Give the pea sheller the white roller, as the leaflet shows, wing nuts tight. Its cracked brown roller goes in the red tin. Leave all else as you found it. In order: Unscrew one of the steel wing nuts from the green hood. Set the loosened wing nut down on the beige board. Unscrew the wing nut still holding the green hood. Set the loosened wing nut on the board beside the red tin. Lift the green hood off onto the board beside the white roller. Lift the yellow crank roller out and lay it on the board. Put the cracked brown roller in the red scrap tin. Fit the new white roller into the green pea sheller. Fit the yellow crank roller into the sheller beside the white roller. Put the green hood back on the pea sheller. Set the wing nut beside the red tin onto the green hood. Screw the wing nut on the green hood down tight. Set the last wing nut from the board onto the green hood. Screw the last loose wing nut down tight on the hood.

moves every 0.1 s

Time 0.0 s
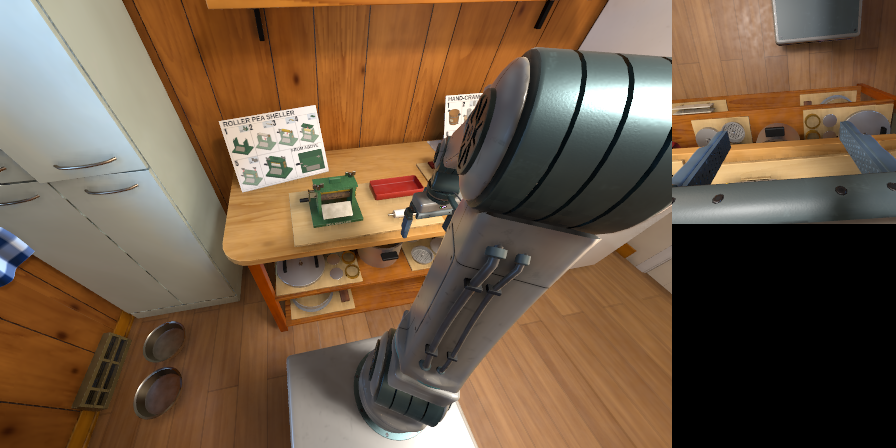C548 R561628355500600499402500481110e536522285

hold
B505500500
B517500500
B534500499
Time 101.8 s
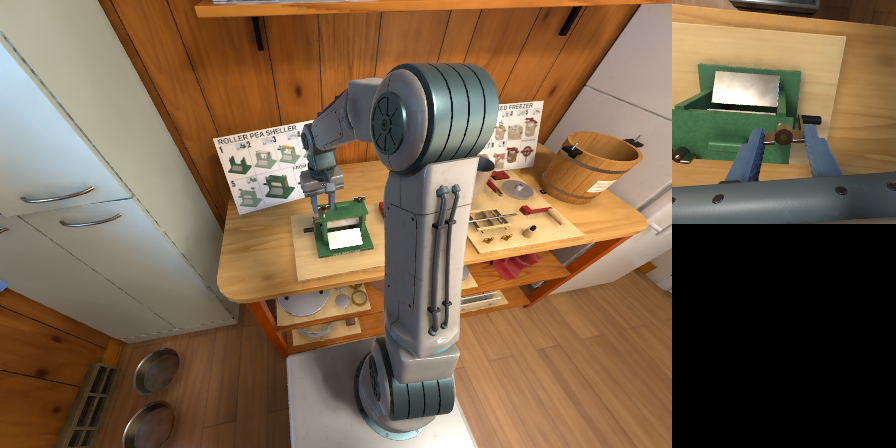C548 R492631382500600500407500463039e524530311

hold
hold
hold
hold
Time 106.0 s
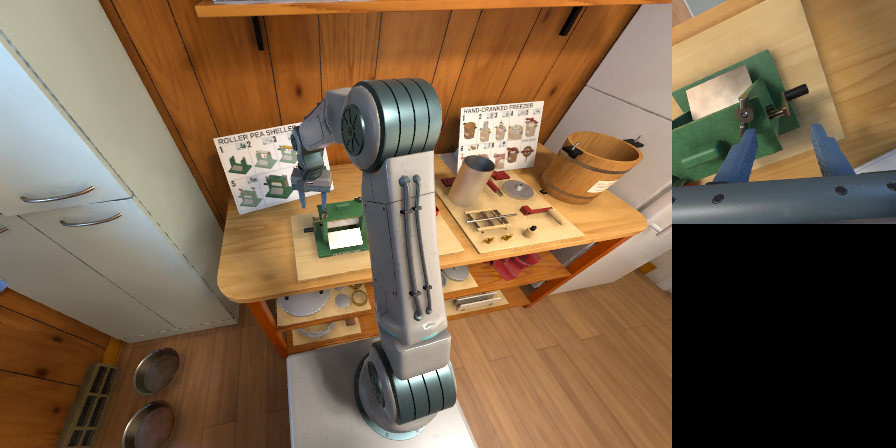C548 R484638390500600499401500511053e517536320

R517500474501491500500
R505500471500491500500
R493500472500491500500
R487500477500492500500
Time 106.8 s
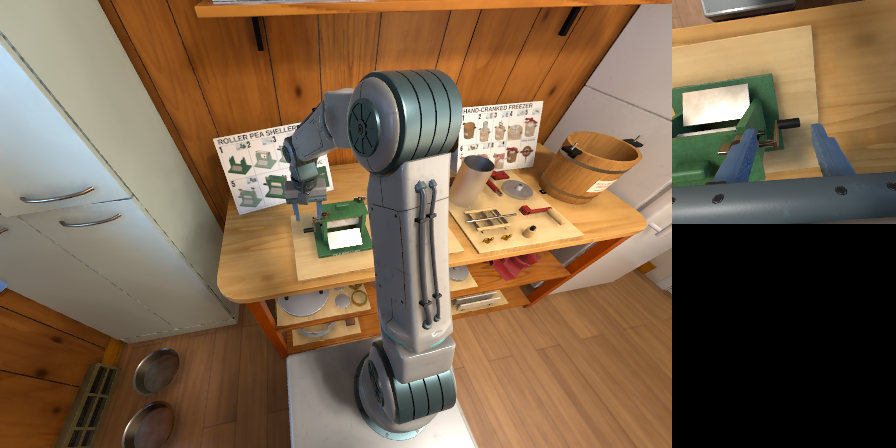C548 R481638379500600500401500486054e518533315

R503500524500491500500
R509500520501491500500
R520501508501491500500
R528500495501491500500
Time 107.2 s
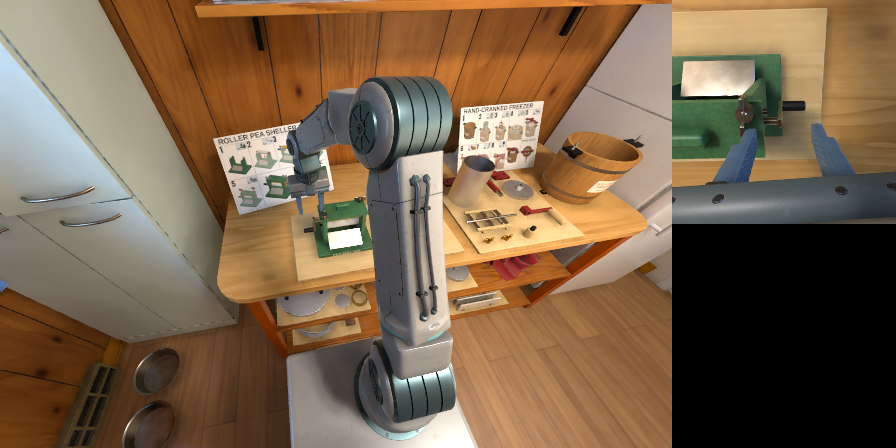C548 R483638387500600500404500472053e520535319

R525500483500491500500
R514500475500491500500
R504500471499491500500
R497500473500491500500
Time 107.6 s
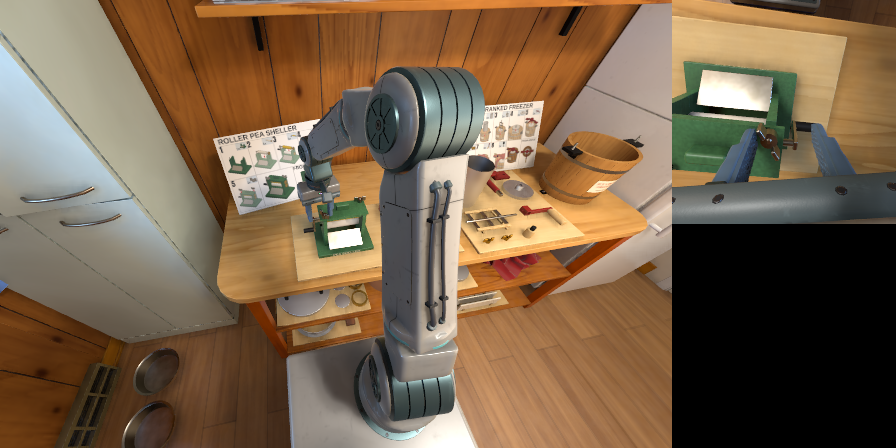C548 R490639380500600500408500462054e523531313

R485500484500492500500
R474500495500491499500
R475500508499491499500
R484500518499491500500
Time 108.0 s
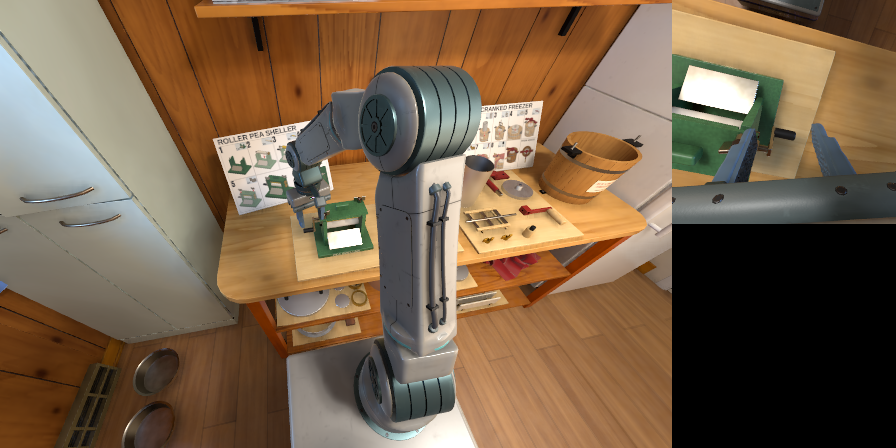C548 R483638376501600500414501449054e521531313

R494500523500491501500
R501500522500491501500
R515500514500491500500
R528500506501491500500
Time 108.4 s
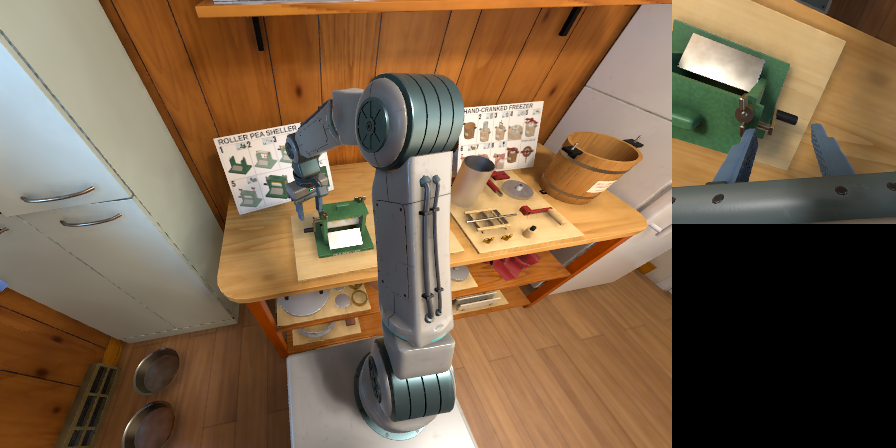C548 R483639383500600499421500439053e522534319

R529500493501491500500
R523500482500491500500
R514501474500492499500
R507500474500492499500
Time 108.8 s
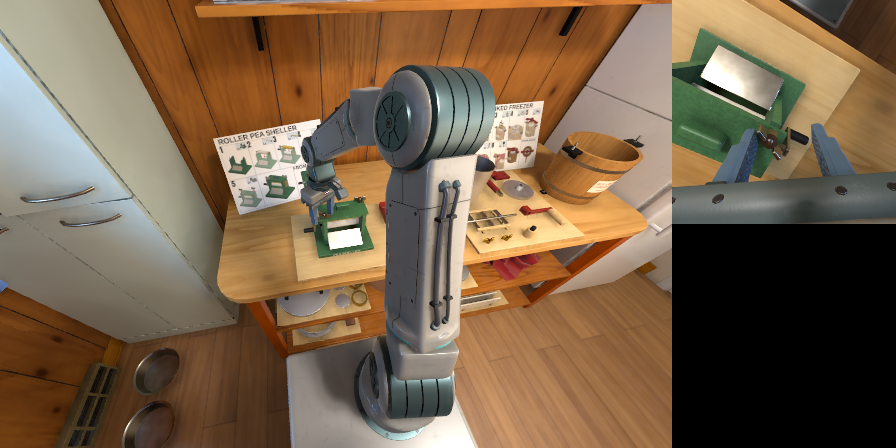C548 R492639378500600500429500430054e526531313

R491500479500491500500
R478500487500491500500
R474500499500491500500
R478500511499491500500
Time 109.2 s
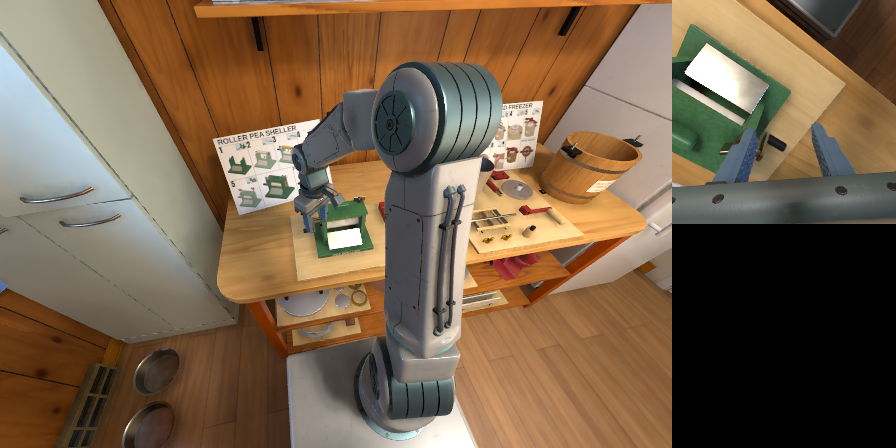C548 R486639373501600500438501421054e524530311

R486500519499491501500
R493501521500491501500
R509500520501491500500
R522500518501491500500
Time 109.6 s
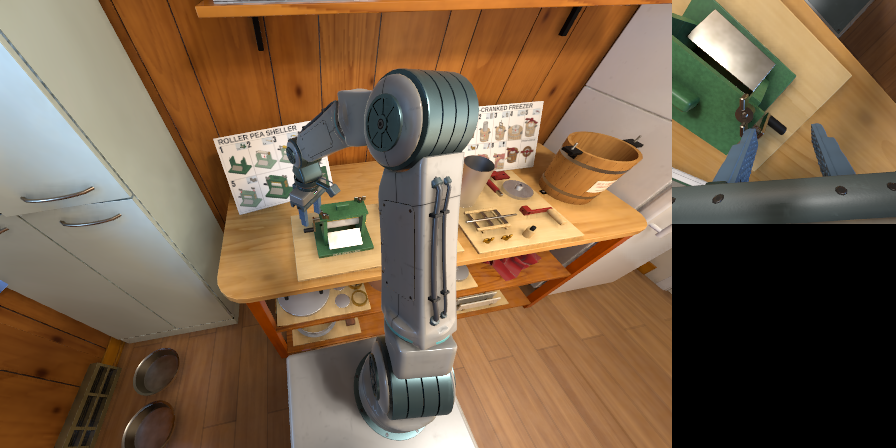C548 R484639380500600500449500414053e524533317

R522502516
R516505512500498500500
R511506505
R511505499
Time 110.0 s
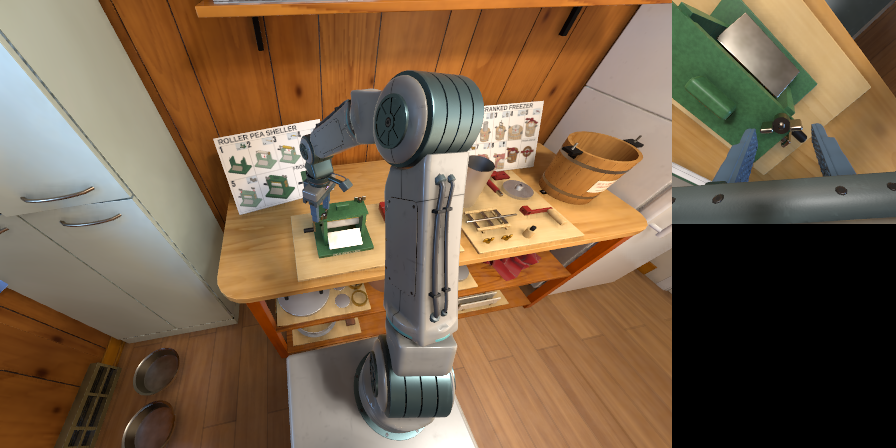C548 R490640384500600500453500412054e527534319

R508503496
hold
hold
hold
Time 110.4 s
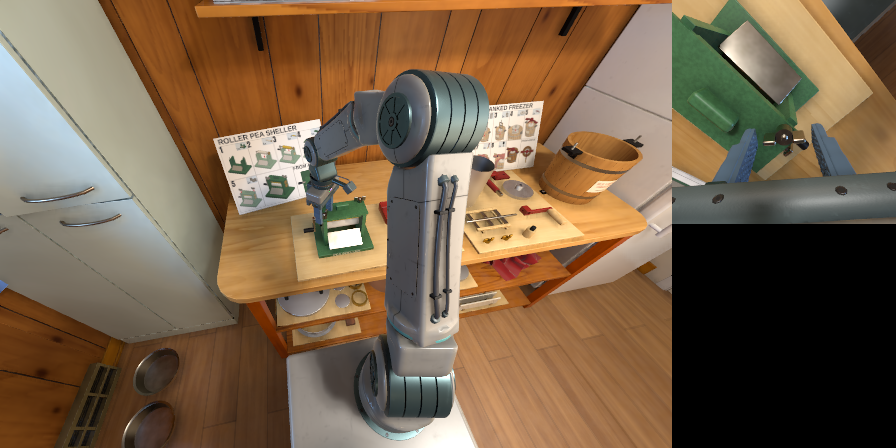C548 R492641383500600500453500412054e527534319

hold
R500500500500500500460
R500500500500500500460
R500500500500500500460
hold
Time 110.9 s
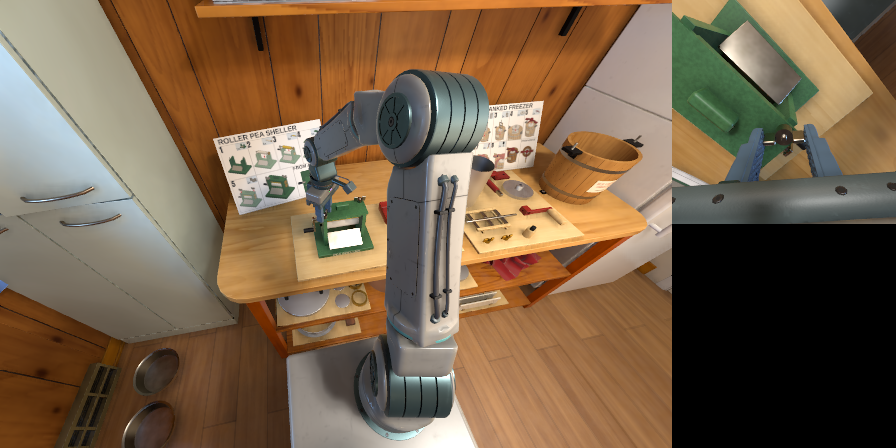C548 R492641383500600500453500412039e527534319

R500500500500511500500
R500500500500530500500
R500500500500545500500
R500500500500550500500
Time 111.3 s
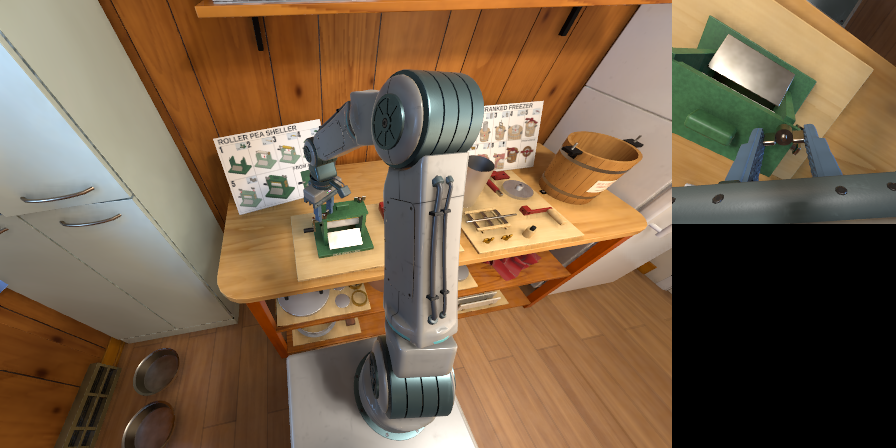C548 R492641384500600500426500433039e525534318

R500500500500545500500
R500500500500534500500
R500500500500524501500
R500500500500517501500
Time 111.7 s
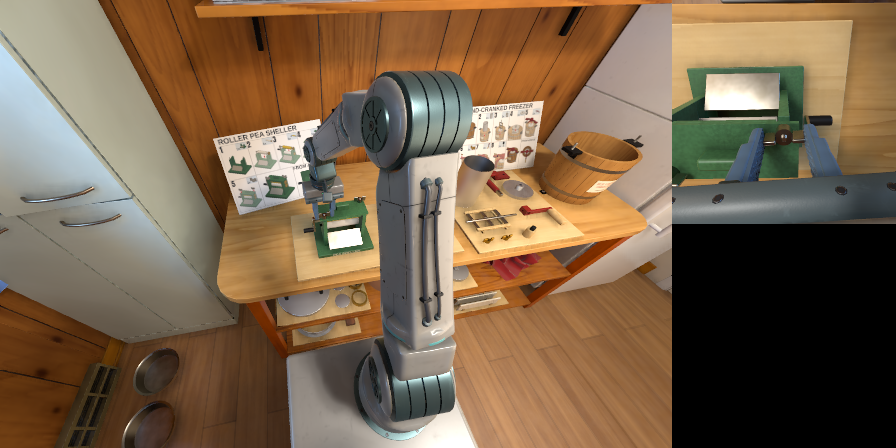C548 R493641384500600500403500477039e522533317

R500500500500511501500
hold
hold
hold
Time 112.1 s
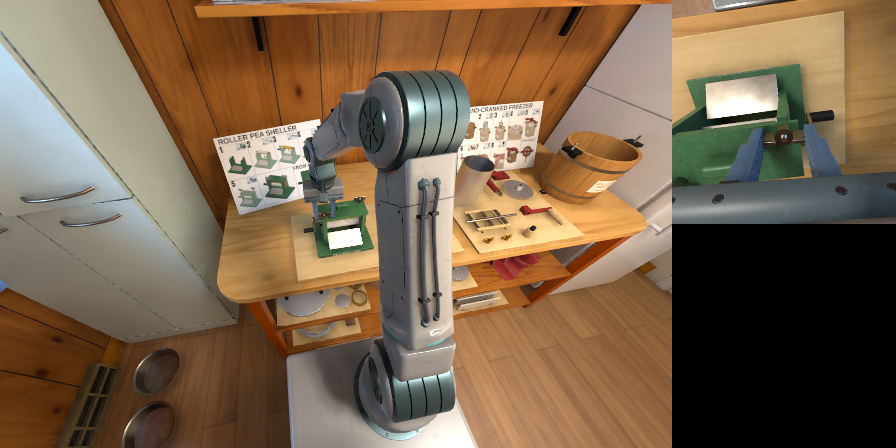C548 R493641384500600500401500485039e521533316

R500500500500501500515
hold
hold
hold
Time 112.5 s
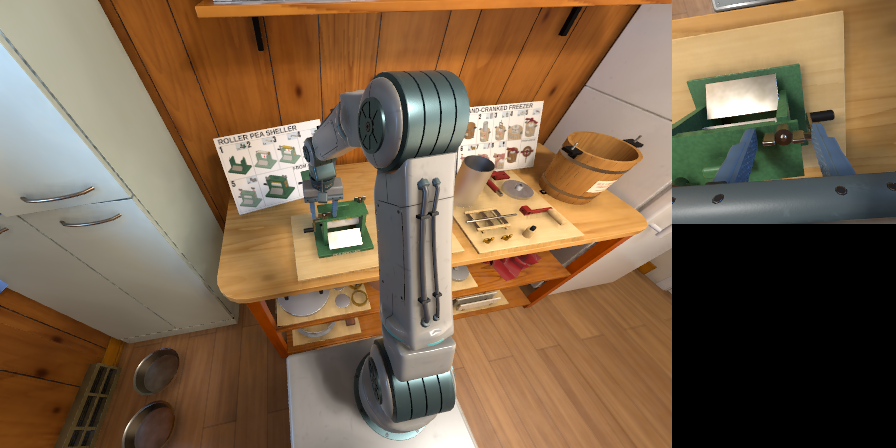C548 R493641384501600500401501486054e521533316

R500492499
R501478497
R503465487
R506460473
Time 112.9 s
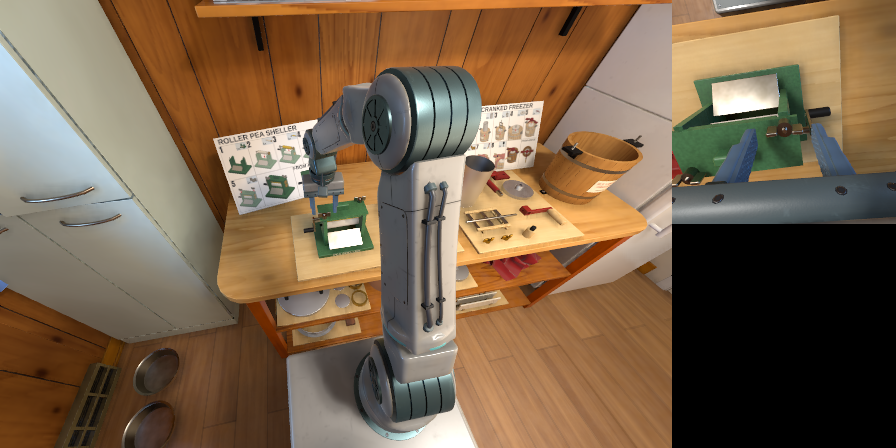C548 R493634382500600500401500486054e522530311

R508460460500500500540
R509462454500500500540
R509467455499500500540
R508473461499500500516
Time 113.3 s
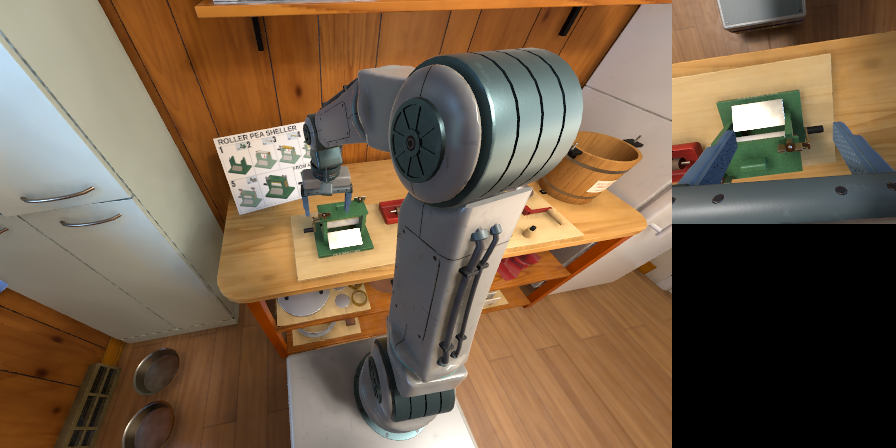C548 R496619365500600501401500486105e526523290

R506482473
R503492487
R501498497
hold
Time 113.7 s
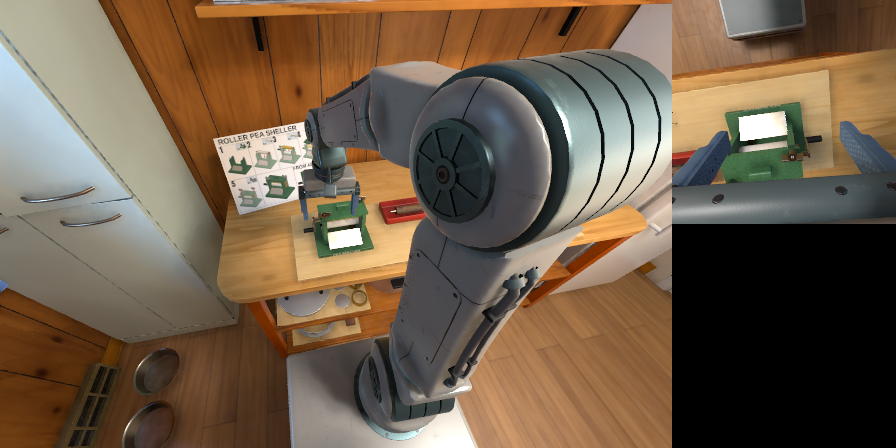C548 R498614358500600500401500486110e527522281

hold
hold
hold
hold
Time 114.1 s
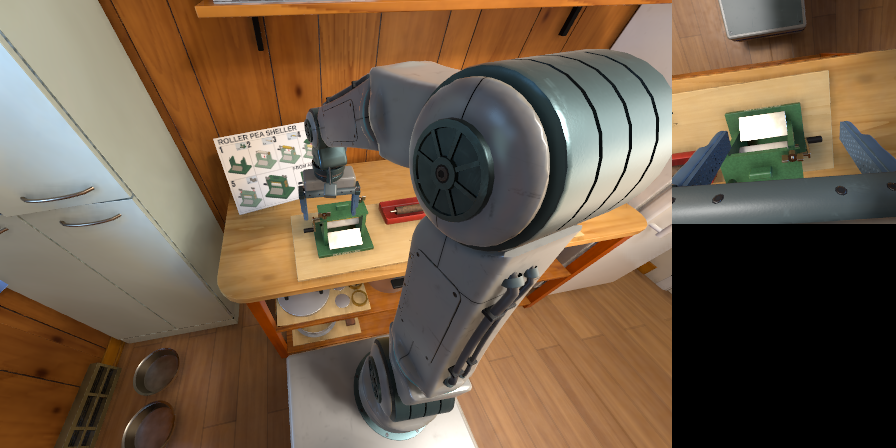C548 R498614358500600500401500487110e527522282

hold
hold
hold
hold
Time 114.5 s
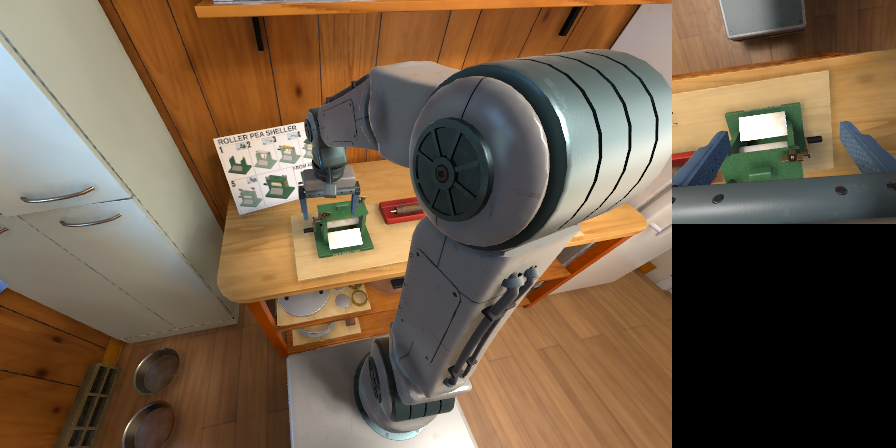C548 R498614358500600500401500487110e527522282

hold
hold
hold
hold
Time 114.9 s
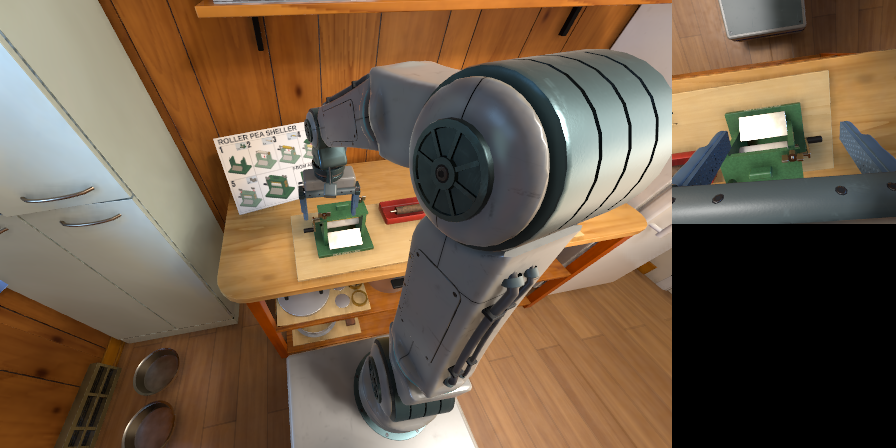C548 R498614358500600500401500487110e527522282

done
